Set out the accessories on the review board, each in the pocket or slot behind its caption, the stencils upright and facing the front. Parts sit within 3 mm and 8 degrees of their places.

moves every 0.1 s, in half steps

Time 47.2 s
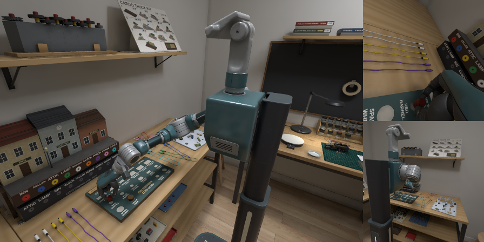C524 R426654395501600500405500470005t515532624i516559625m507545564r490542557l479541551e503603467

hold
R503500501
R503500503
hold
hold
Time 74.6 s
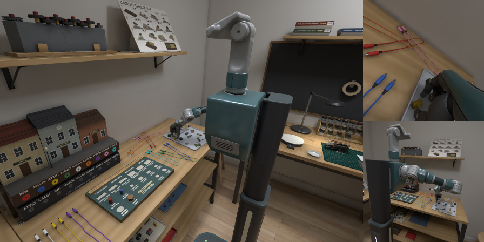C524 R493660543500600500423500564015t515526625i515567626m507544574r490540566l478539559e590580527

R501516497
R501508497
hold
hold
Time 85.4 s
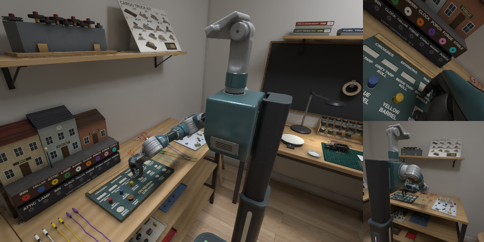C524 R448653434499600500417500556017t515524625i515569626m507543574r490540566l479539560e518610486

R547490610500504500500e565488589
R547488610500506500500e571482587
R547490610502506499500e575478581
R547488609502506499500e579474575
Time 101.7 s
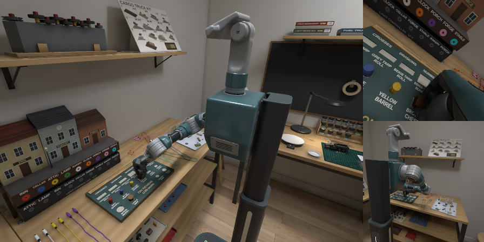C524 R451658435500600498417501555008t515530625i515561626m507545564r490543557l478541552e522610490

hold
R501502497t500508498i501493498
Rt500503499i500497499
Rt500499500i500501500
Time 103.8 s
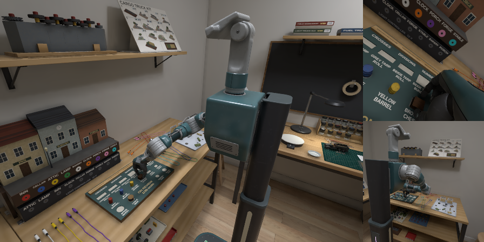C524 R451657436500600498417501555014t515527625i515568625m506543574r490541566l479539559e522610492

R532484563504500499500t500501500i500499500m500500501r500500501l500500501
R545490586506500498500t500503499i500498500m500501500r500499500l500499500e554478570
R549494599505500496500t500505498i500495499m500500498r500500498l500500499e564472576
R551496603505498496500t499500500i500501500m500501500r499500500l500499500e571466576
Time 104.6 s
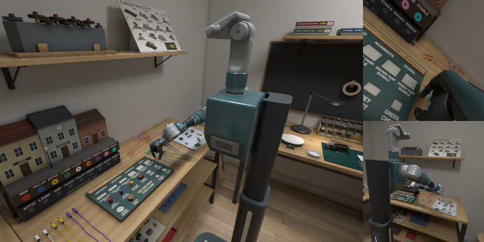C524 R470654473503600506416500554011t515528624i515566626m506544574r490540566l478539560e548600517

R551496603505500496500e584450550
R551496603506498498500
R549494603506500498500
R550494601507500495500
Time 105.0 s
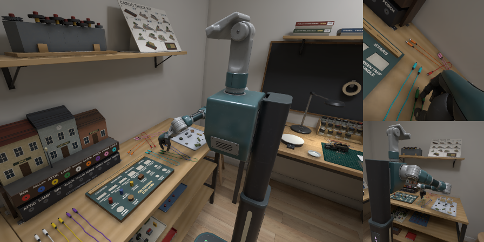C524 R480653495505599509416500554012t515528624i515566626m506544574r490540566l478539560e566590525

R550494601507500495500
R551496603506498498500e578444516
R551496603506500498500e574446511
R551494603506500498500
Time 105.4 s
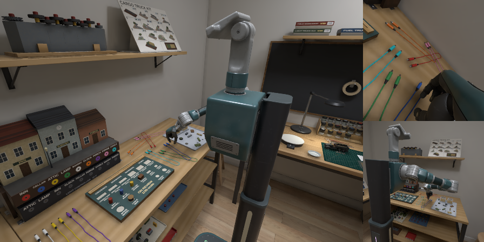C524 R490652516508599514415500553012t515528624i515566626m506544574r490540566l478539560e582580528

R550494601505500496500
R551494603507498495500
R548496602508498497500
R548496602508500497500
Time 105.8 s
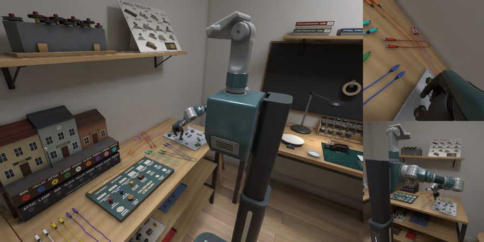C524 R500652537511598518415500552012t515528624i515566626m506544574r490540566l478539560e594573528

R550494601506500498500
R549494599505500496500
R547496592505500496500
R541498581506500498500
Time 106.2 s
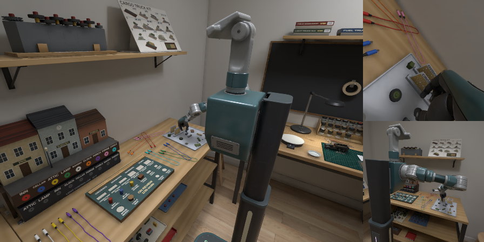C524 R511651557513597521415500552012t515528624i515566626m506544574r490540566l478539560e601568526

R532506563
R522518541504500499500
R511526519
R504522505
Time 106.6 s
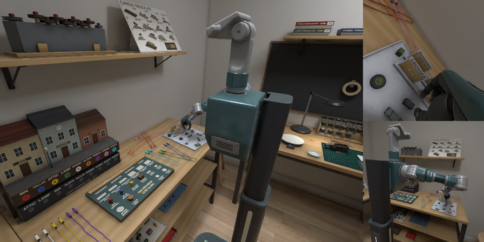C524 R515654567514596523415500552012t515528624i515566626m506544574r490540566l478539560e602568526

R501514497
hold
hold
hold
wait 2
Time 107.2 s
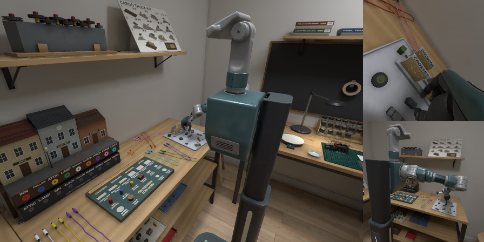C524 R516656567514596523415500552012t515528624i515566626m506544574r490540566l478539560e601568526

R499506498
R499516496
R500526496
R500530496
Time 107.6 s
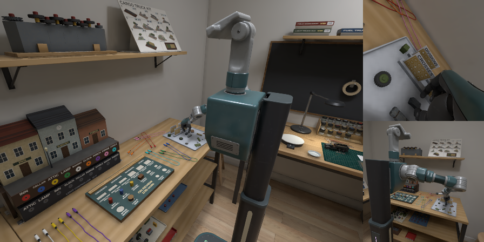C524 R515660567514596523415500552012t515528624i515566626m506544574r490540566l478539560e600570526

R501526497e486508503
R501518497
hold
hold
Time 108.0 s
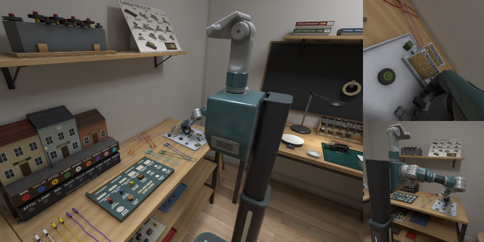C524 R515663567514596523415500552012t515528624i515566626m506544574r490540566l478539560e598571527

hold
Rt500505500i500493500
hold
Rt500505500i501492499
Rt500504500i501492499
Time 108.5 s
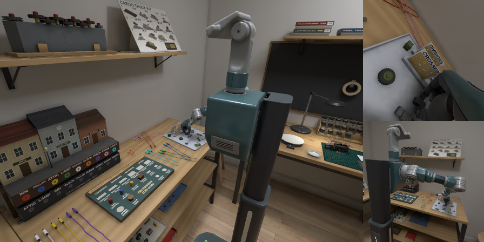C524 R515663567514596523415500552005t515532624i516559626m506544574r490540566l478539560e599571527

Rt500501499i501497499
Rt500505498i501494498m500500499r500500499l500500499
Rt501509497i501492497m500500497r500500497l501500497
hold
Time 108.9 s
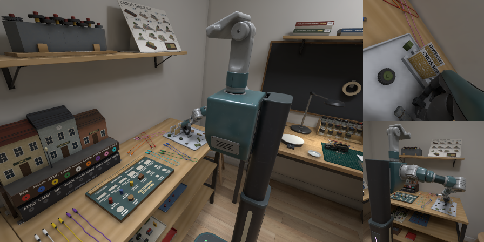C524 R515663567514596523415500552003t515532624i516557625m506544573r490540565l478539559e599571527

Rm500500497r500500497
Rt501508498m500500497r500500497l501501497
Rm500500497
Rm500500497r500500497
Rm500500497r500500497l500500498
hold
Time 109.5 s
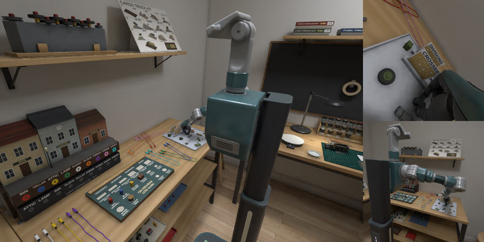C524 R515663567514596523415500552003t515533624i516557625m507544568r491540560l479540554e599571527

R499492498m500500497r499501498l500500498
R499484498
R499472498
R500468496m500501498r500501499l500501499
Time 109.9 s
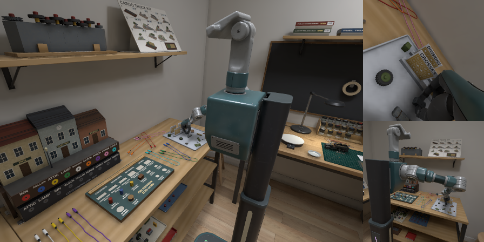C524 R515661567514596523415500552003t515533624i516557625m507544565r490541558l479540552e599570526

R500472496498500501500
R501482497
Rr500501499l500501500
hold
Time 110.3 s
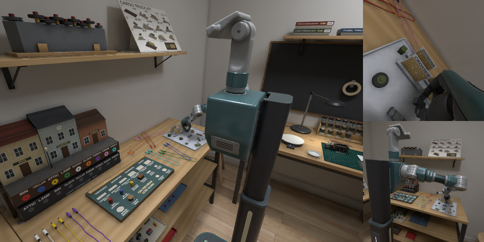C524 R515657567514597522415500552004t515533624i516557625m507545564r490542557l478542552e601568526

hold
R500488494
R498480490
R487476471
R476480447
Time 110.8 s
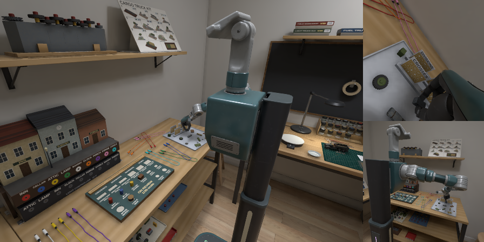C524 R515654565514597522415500552004t515533624i516557625m507545564r490542557l478542552e601567526

R464486420
R458492405
R452498394
R452498394e459524509
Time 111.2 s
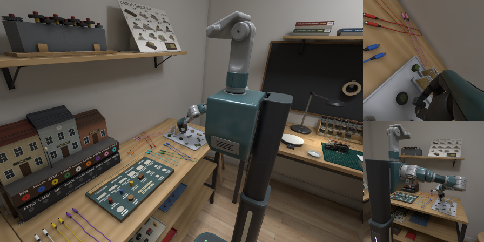C524 R506652548514597522415500552004t515533624i516557625m507545564r490542557l478542552e598570527

R452498392500502500500
R452496394
R452498392
R452496394
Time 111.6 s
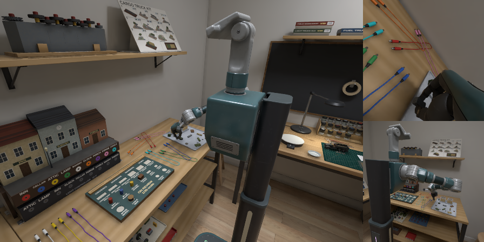C524 R496652527513597522415500553004t515533624i516557625m507545564r490542557l478542552e587577528

R452496392
R452498394e416542491
R452498394e409542485
R452496394502500499500e407542479
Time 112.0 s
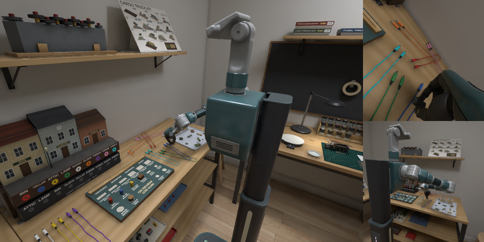C524 R486651506513597522415500553004t515533624i516557625m507545564r490542557l478542552e570586527

R453496391e406546471
R452498394e403544463
R452498394e405542456
R452498394e404538448
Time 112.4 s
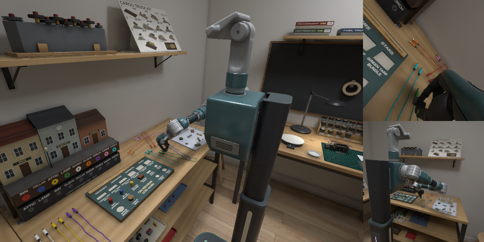C524 R476651485514597522415500553004t515533624i516557625m507545564r490542557l478542552e550595520

R454498393e408536440
R452498394e410532435
R453496396e414526429
R454496400e422522427
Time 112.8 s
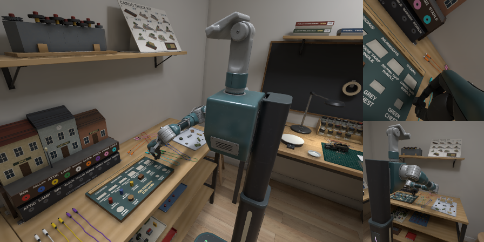C524 R467650464514596522415500553004t515533624i516557625m507545564r490542557l478542552e532602507

R460498410500502500500e434518431
R468504424e448514440
R479516448
R488526468
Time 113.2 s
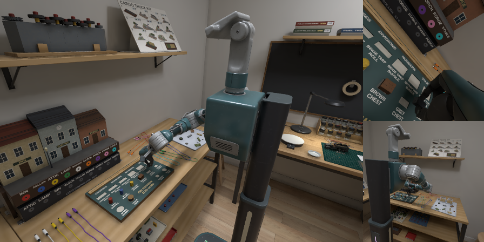C524 R460651449515596522416500554004t515533624i516557625m507545564r490542557l478542552e521605495

R494526485
R500518494
R499510498
R502504499
